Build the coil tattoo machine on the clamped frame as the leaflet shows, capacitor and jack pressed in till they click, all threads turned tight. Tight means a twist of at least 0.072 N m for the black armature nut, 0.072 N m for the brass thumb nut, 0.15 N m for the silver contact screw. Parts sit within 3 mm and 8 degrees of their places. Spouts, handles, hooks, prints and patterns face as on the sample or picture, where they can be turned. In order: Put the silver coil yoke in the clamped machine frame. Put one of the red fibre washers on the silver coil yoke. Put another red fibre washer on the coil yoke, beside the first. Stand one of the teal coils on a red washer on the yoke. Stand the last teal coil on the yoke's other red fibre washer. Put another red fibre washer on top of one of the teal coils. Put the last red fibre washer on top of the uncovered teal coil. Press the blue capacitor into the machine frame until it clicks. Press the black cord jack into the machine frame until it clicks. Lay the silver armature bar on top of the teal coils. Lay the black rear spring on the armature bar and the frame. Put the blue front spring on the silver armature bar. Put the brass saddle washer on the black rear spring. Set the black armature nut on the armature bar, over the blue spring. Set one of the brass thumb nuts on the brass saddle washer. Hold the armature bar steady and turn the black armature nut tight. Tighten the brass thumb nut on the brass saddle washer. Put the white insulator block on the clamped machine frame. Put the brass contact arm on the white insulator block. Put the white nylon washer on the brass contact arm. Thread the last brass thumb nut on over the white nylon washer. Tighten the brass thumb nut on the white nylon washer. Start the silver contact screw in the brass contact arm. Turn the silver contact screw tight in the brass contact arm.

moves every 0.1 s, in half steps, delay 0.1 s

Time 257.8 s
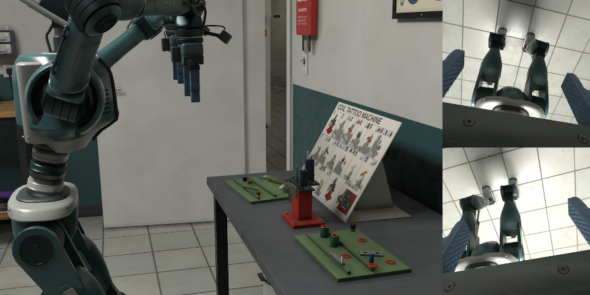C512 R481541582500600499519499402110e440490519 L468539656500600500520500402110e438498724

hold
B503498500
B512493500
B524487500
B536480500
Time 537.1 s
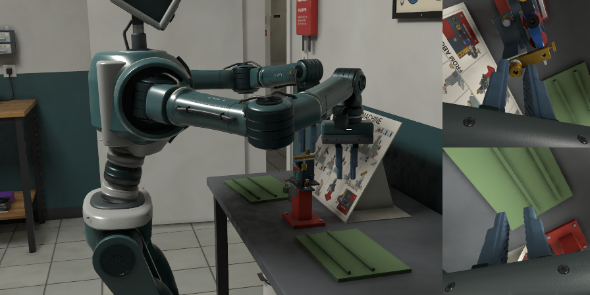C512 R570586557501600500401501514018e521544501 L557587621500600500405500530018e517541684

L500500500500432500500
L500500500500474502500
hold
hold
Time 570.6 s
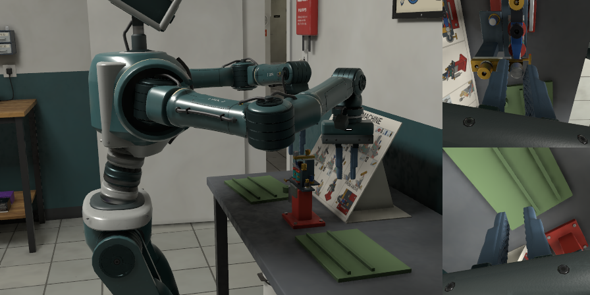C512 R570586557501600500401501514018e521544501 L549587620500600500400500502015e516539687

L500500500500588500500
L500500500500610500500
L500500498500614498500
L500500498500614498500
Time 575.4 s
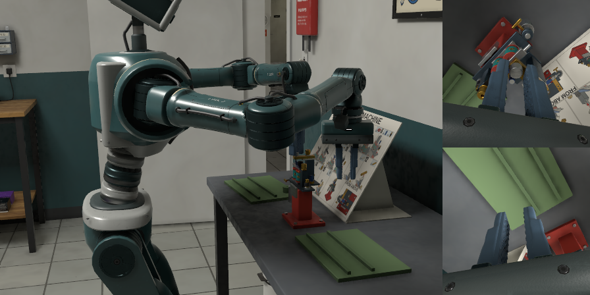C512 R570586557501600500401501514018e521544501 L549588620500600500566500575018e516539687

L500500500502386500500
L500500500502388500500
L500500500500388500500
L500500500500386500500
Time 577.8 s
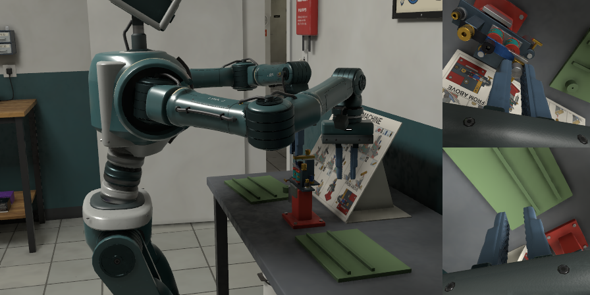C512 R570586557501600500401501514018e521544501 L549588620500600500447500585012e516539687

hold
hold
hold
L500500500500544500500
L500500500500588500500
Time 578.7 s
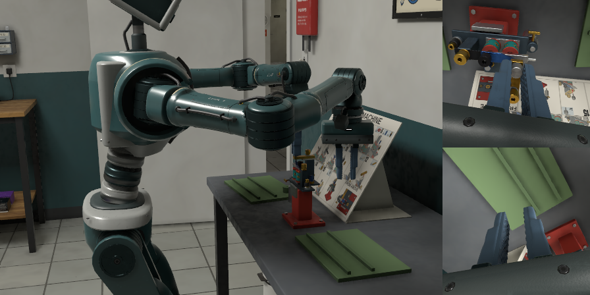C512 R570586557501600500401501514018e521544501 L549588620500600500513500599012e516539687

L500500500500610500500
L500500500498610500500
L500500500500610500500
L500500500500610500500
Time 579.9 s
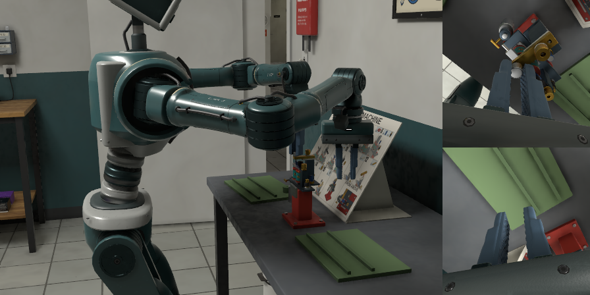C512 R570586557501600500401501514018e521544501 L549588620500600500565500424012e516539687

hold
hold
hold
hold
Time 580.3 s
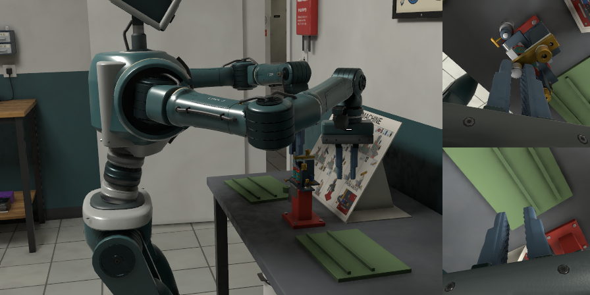C512 R570586557501600500401501514018e521544501 L549588620500600500578500437012e516539687

L500500500500528500500
L500500500500558500500
L500500500500572500500
L500500500500572500500
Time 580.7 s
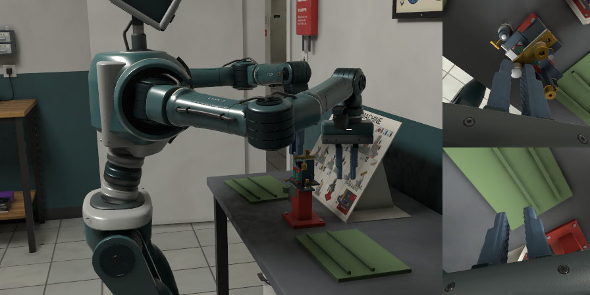C512 R570586557501600500401501514018e521544501 L549588620500600500559500419012e516539687

L500500500500572500500
L500500500500568500500
L500502500500544500500
hold
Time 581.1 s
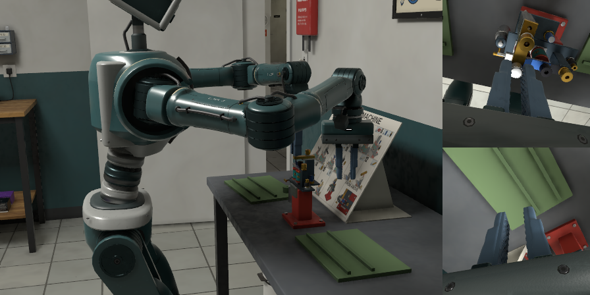C512 R570586557501600500401501514018e521544501 L549588620500600500515500401012e516539687

L500502498500504500500
hold
L500502498500502500500
L500502498500510500500
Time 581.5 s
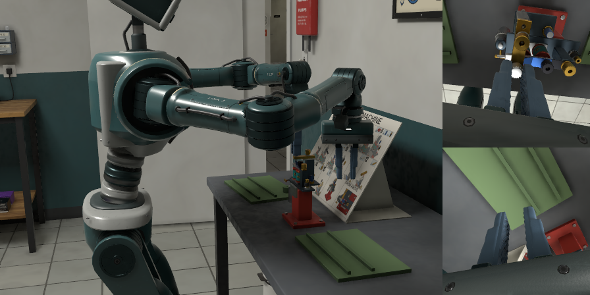C512 R570586557501600500401501514018e521544501 L549588620500600501511501401012e516539687

L500502498500518500500
L500502498498514500500
hold
hold
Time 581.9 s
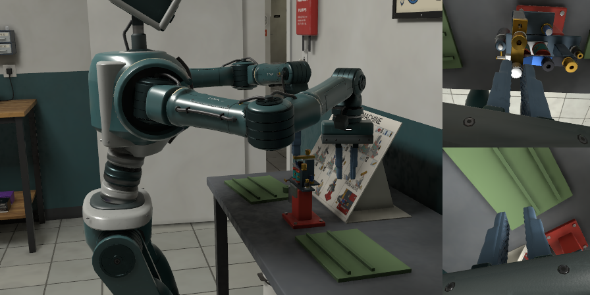C512 R570586557501600500401501514018e521544501 L549588620500600500503500400012e516539687

L500502498500510500500
L500502498500518500500
L500502498500516500500
hold
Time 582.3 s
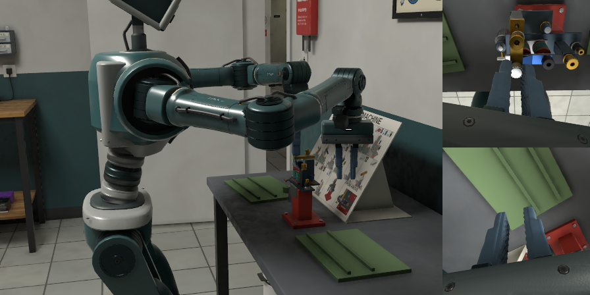C512 R570586557501600500401501514018e521544501 L549588620500600501495501400012e516539687

hold
L500502498498510500500
L500502498498518500500
L500502498500514500500
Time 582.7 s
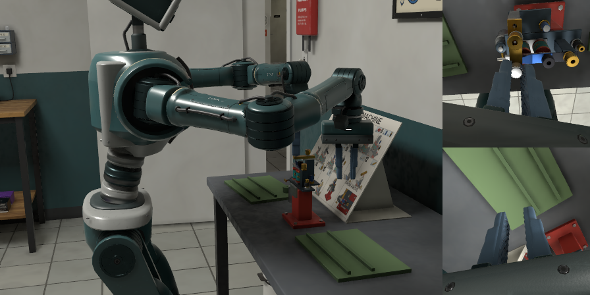C512 R570586557501600500401501514018e521544501 L549588620500600500489500401012e516539687

L500502498500506500500
hold
hold
L500500498500502500510
L500500498500502500507
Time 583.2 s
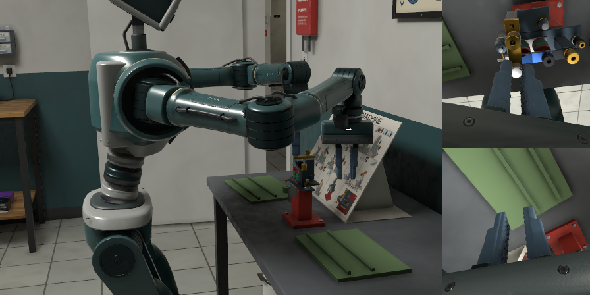C512 R570586557501600500401501514018e521544501 L549588620500600501485501401012e516539687

hold
hold
L500488502
L499466504
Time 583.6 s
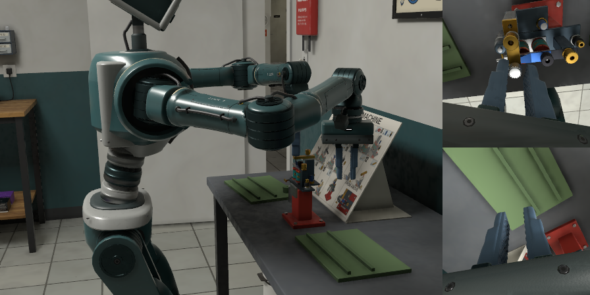C512 R570586557501600500401501514018e521544501 L549587619500600501484501401019e516538687

L494458517500484500500
L487468539500454500500
L482484556500432500500
L480496562500426500500
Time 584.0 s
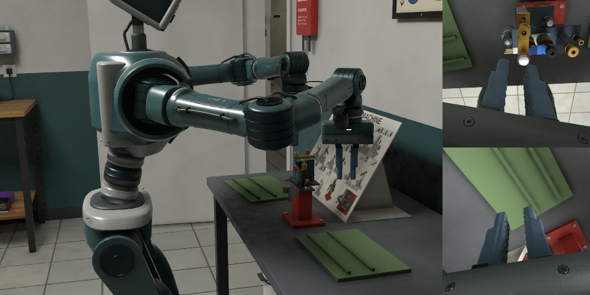C512 R570586557501600500401501514018e521544501 L547580625500600501506501400019e513535693

L479500566500426500500
L479502568500426502500
L478504570500426502500
L477506569500426500500
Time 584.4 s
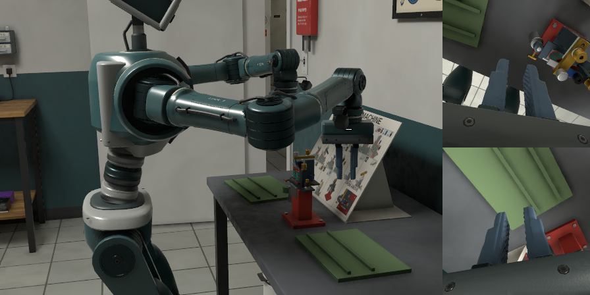C512 R570586557501600500401501514018e521544501 L542580639500600500557500418019e507536706

L477506569500424500500
L477508569500424500500
L478512570500426502500
L478514574500426502500
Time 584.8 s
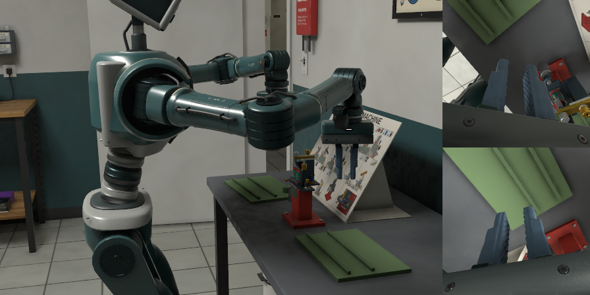C512 R570586557501600500401501514018e521544501 L537582654501600500591499460019e497537719

L478512572502430502500
L479510564502438500500
L483508550500452500500
L489506537500464500500
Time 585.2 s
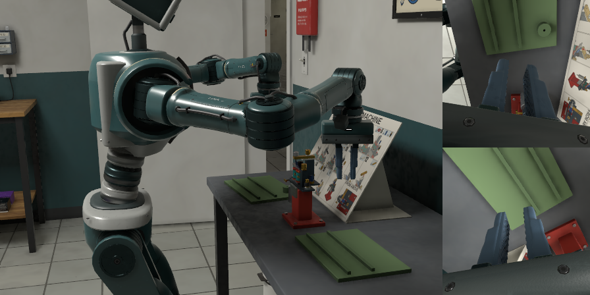C512 R570586557501600500401501514018e521544501 L533584667500600500600500502019e488538726

L493504521500478500500
L497502508
hold
hold
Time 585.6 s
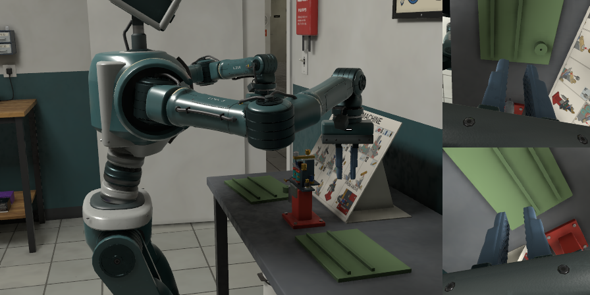C512 R570586557501600500401501514018e521544501 L531585672500600500598500520019e484539730

hold
hold
hold
hold
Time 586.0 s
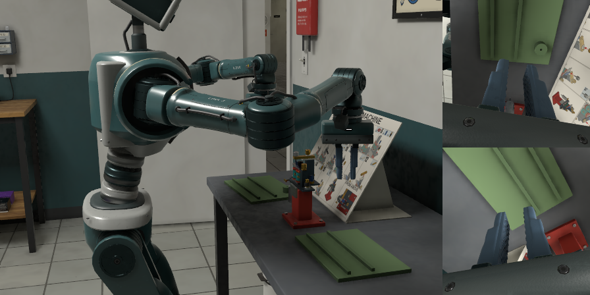C512 R570586557501600500401501514018e521544501 L531585672500600500598500520019e484539730

hold
hold
hold
hold
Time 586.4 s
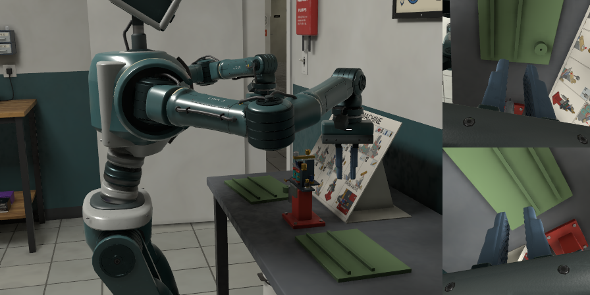C512 R570586557501600500401501514018e521544501 L531585672500600500598500520019e484539730

done
